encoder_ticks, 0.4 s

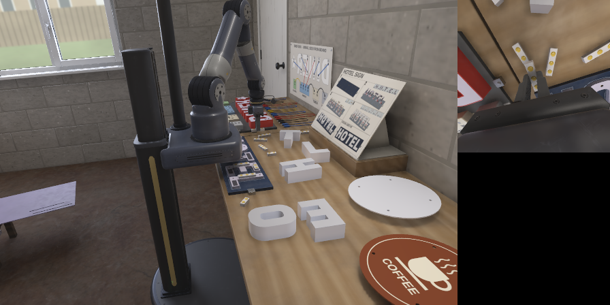R joints -50 48 101 0 31 55, 314 307 56, 0 0 -100, -8 -100 0, 15. Torso joints 565. Base. Camera 0 -1132 540, 10 92 -38, 99 -14 -7
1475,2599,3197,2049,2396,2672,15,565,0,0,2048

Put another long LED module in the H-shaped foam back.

1328,2559,3327,2057,2305,2775,8,565,0,0,2048
